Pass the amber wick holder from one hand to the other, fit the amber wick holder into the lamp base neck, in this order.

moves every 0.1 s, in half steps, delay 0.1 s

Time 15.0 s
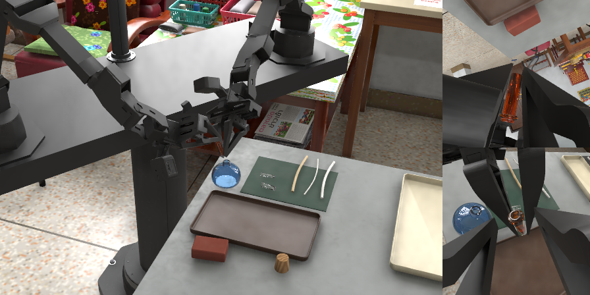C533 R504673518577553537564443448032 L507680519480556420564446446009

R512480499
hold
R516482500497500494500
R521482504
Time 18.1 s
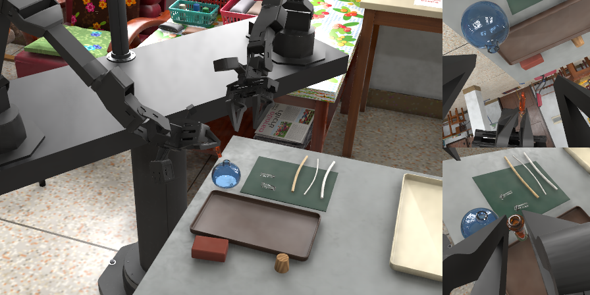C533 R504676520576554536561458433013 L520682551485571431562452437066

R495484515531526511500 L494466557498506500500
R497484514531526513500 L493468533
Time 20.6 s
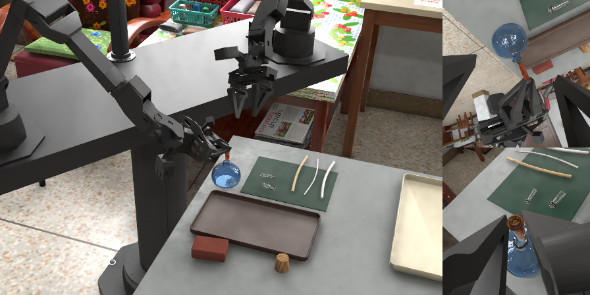C533 R510688533576555535542500409013 L520681563484574434559454434066

R506492503506500497500
hold
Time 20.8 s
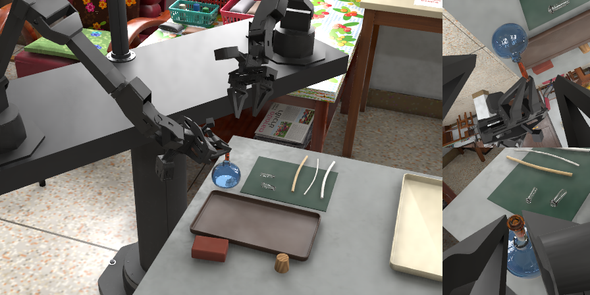C533 R510689533576554535541501409013 L520681563484574434559454434066

R506488501504500496500
hold
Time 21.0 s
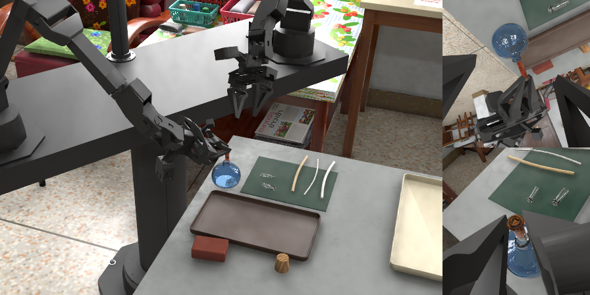C533 R510689533576554536542502409013 L520681563484574434559454434066

hold
R508488497
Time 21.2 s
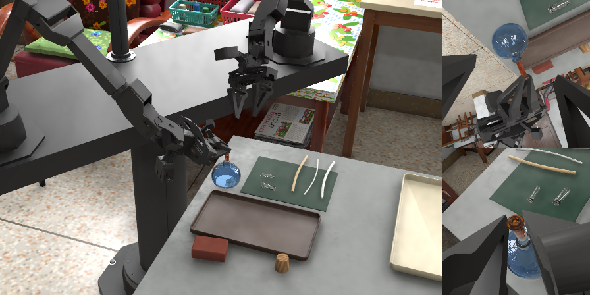C533 R510689533576554536541503409013 L520681563484574434559454434066

R506492497500500498500
R506492497
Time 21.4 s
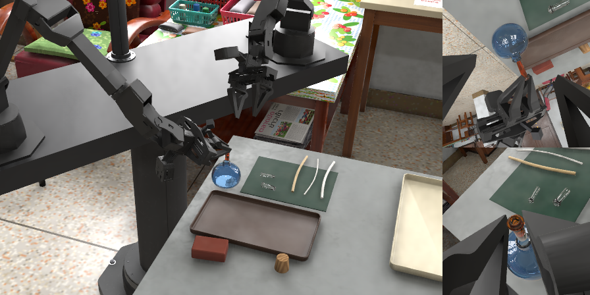C533 R510689533576554536541503409013 L520681563484574434559454434066

R506492497
R506492497
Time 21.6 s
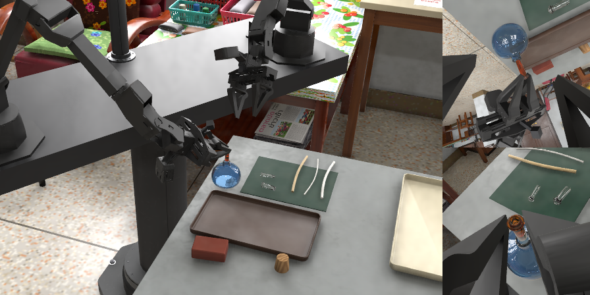C533 R510690534576554537542503409013 L520681563484574434559454434066

R506496497500500498500
R506500497500500500500
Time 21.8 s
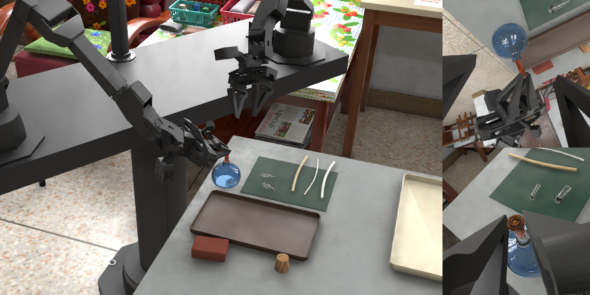C533 R510691534576554537541504409013 L520681563484574434559454434066

R506502497
R506498497
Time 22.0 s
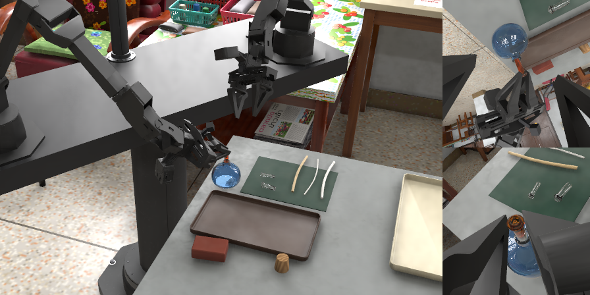C533 R510692534575555537542504409013 L520681563484574434559454434066

hold
hold
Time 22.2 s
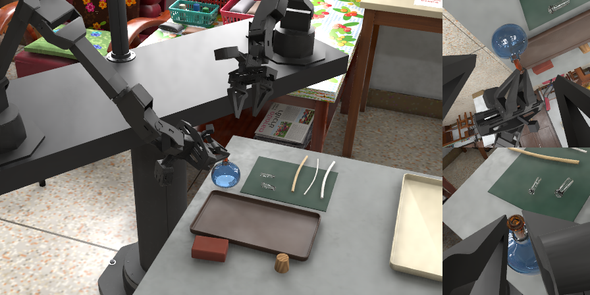C533 R509693534574556537542505409013 L520681563484574434559454434066

hold
R506496499
R504504504495500494500
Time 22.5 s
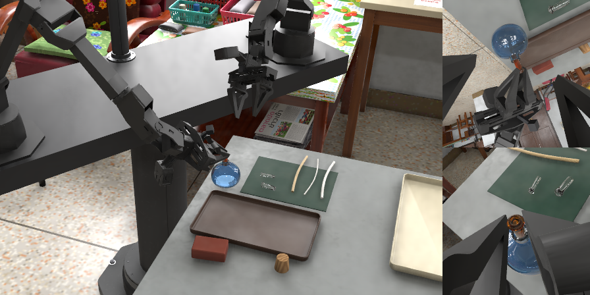C533 R509693534574556537542505409013 L520681563484574434559454434066

R504512504493500495500
R503514506493500495500
